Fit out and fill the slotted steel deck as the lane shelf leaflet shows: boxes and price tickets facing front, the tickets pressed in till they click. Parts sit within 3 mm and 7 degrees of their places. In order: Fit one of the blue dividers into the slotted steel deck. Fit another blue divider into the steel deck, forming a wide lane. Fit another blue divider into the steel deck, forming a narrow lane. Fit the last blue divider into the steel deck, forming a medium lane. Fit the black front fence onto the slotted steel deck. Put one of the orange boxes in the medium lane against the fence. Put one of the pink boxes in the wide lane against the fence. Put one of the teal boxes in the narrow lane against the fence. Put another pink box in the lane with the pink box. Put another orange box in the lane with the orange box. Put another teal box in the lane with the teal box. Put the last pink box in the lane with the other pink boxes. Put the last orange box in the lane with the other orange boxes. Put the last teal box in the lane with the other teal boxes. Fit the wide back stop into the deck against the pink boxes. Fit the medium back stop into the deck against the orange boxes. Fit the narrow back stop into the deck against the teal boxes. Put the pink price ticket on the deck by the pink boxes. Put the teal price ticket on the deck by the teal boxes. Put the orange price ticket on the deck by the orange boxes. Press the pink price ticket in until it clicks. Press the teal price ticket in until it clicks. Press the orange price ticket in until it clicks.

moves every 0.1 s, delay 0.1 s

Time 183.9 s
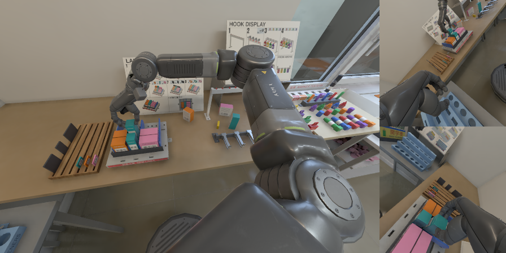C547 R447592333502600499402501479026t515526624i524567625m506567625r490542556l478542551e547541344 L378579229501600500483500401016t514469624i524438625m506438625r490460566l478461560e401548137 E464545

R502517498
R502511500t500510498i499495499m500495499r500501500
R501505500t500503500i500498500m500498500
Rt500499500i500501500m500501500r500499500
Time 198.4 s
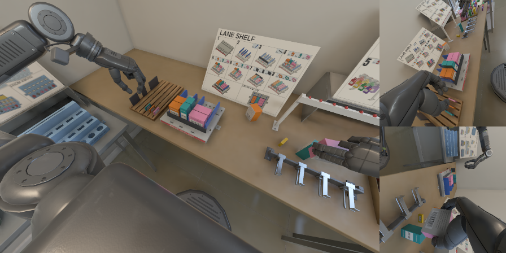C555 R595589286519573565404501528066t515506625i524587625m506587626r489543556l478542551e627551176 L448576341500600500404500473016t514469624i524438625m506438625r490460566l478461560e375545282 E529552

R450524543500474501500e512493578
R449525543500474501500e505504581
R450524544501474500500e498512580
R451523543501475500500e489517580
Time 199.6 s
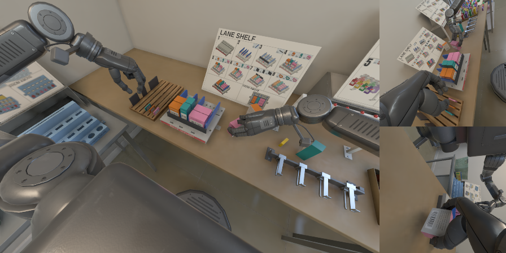C555 R548611324466573559413500450066t515506625i524587625m506587626r489543556l478542551e622559244 L449576341500600500404500473016t514469624i524438625m506438625r490460566l478461560e375545282 E529552

R500499499
R500503499t502515500
R501511498
R501516498
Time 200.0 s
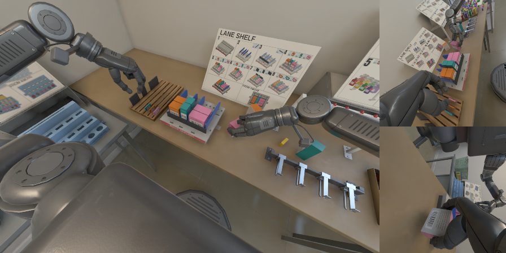C555 R548612323466573559413500451066t515506625i524587625m506587626r489543556l478542551e622559244 L449576341500600500404500473016t514469624i524438625m506438625r490460566l478461560e375545282 E529552

R501515498
R501509499t500507500i500497500m500496500
Rt499500500i500499500m500500501
R501501500t500499500i500501500m500501500
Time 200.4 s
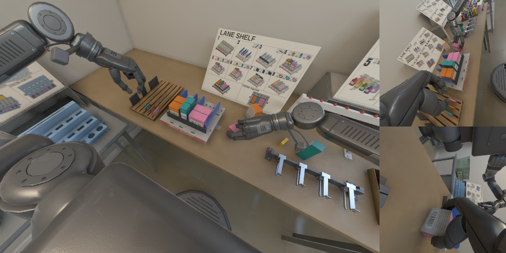C555 R548617323466573559413500451067t516506625i524587625m506587626r489543556l478542551e622563244 L449576341500600500404500473016t514469624i524438625m506438625r490460566l478461560e375545282 E529552

Rt500499500i500502500m500502500
Rt500498500i500503500m500502499
Rt500498500i500503500m500503500
Rt500496500i500504500m500505500r500499504l500498503
Rm500504500l500499503
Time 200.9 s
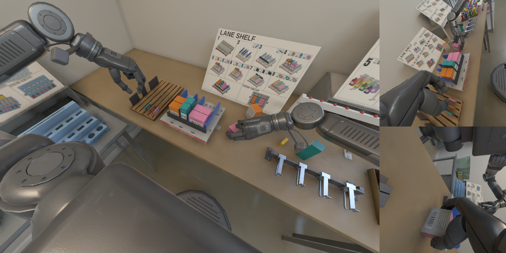C555 R548617323466573559413500451073t516503625i524591625m507591626r489543556l478542551e622563244 L449576341500600500404500473016t514469624i524438625m506438625r490460566l478461560e375545282 E529552

Ri500502500r500498507l501498506
Rl501500503
R502496497r500500504l500500503
R505490492r500500502l500500502
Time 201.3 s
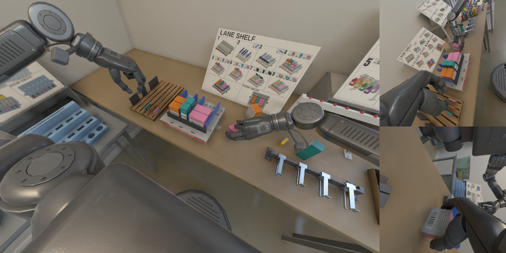C555 R548617323466573559413500451079t516500625i524593625m507594626r490541563l478540556e622563244 L449576341500600500404500473016t514469624i524438625m506438625r490460566l478461560e375545282 E529552

R506488490r500500502
Re503507492
Rr500500502l501500501e500519495
Re498526496
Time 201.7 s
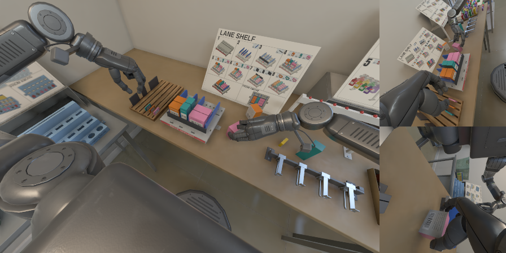C555 R550614321466573559413500451079t516500625i524593625m507594626r490541565l478540558e624563241 L449576341500600500404500473016t514469624i524438625m506438625r490460566l478461560e375545282 E529552

R501499500e497525496
Rt499499500i500502500m500501500l500499501e495525496
R503493496t499496500i500505500m500504500
R506485490
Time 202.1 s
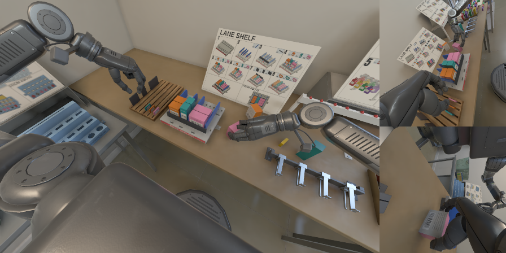C555 R550614320466573559413500451082t515498625i524596626m507595626r490541566l478539559e622574239 L449576341500600500404500473016t514469624i524438625m506438625r490460566l478461560e375545282 E529552

R506476489499506500500
R502470493497514499500
R498472499495524498500
R496477502493531497500
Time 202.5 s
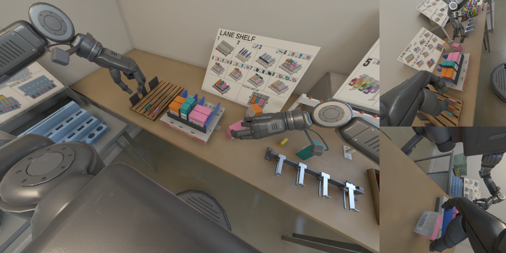C555 R551605318475575561408500462088t514495625i524598625m507598626r490541566l478539560e625570235 L449576341500600500404500473016t514469624i524438625m506438625r490460566l478461560e375545282 E529552

R495484502492533498500
R496488502492533500500
R496491502492533501500e498471509
R497493503492534502500e495476513
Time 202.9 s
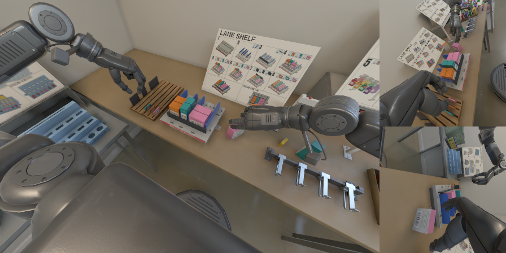C555 R551600319504582558400501505088t514495625i524598625m507598626r490541566l478539560e627558236 L448576341500600500404500473016t514469624i524438625m506438625r490460566l478461560e375545282 E529552

R497494503492535503500
R497495504492537504500
R497495505493539505500
R498496506493539506500
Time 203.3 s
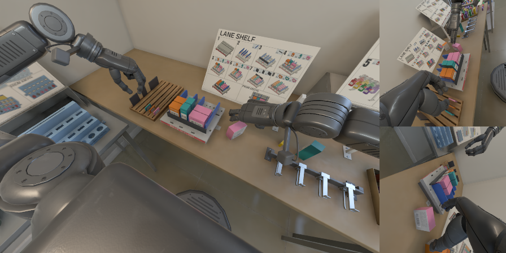C555 R550598320525588541414500551088t514496625i524598625m507598626r490541566l478539560e624551242 L449576341500600500404500473016t514469624i524438625m506438625r490460566l478461560e375545282 E529552

R498497505494539507500
R499498505494540508500e480498529
R499499504495540508500e481497527
R500499505496539509500e480499525
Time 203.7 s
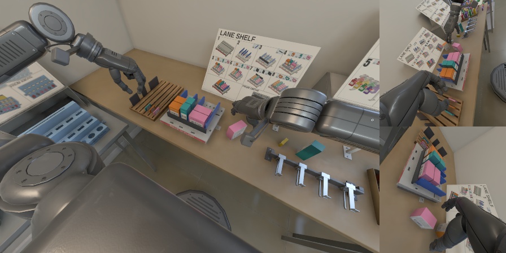C555 R550597321532593517452500588088t514496625i524598625m507598626r490541566l478539560e617551253 L449576341500600500404500473016t514469624i524438625m506438625r490460566l478461560e375545282 E529552

R500499504498539509500e479501524
R501500504499539509500
R501500503500538509500
R500500503501538509500
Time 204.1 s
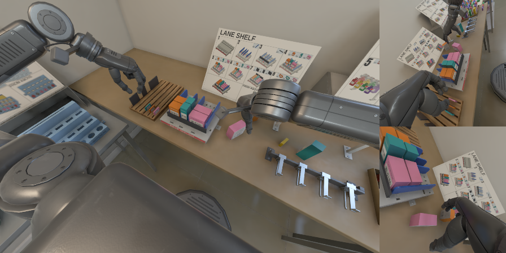C555 R549597322524597499504500600088t514496625i524598625m507598626r490541566l478539560e610551262 L449576341500600500404500473016t514469624i524438625m506438625r490460566l478461560e375545282 E529552

R500501502502538509500e481501517
R500502502504539508500e481487516
R501502502505539508500e481476514
R501504502506538507500e481472512
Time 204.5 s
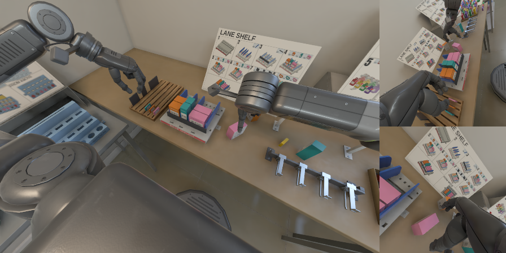C555 R548598323510599494554500584088t514496625i524598625m507598626r490541566l478539560e603551268 L449576341500600500404500473016t514469624i524438625m506438625r490460566l478461560e375545282 E529552

R501505501506535506500e481471510
R501507501505527504500e484478508
R501509500503518503500e488488506
R501506500502509501500e493498504
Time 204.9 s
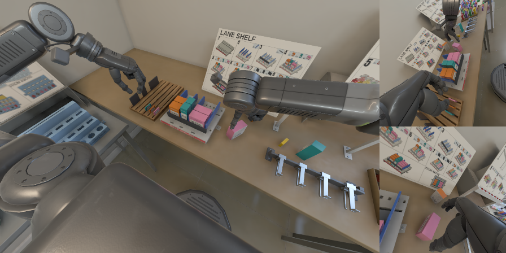C555 R548601324501600499584500554088t514496625i524598625m507598626r490541566l478539560e596541272 L449576341500600500404500473016t514469624i524438625m506438625r490460566l478461560e375545282 E529552

hold
hold
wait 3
R500500498
hold
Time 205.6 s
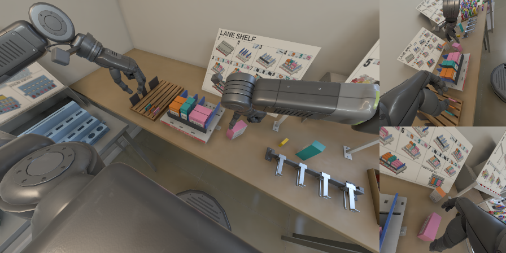C555 R548602324500600500587500550088t514496625i524598625m507598626r490541566l478539560e595541273 L449576341500600500404500473016t514469624i524438625m506438625r490460566l478461560e375545282 E529552

R501499498
hold
R501499499
hold
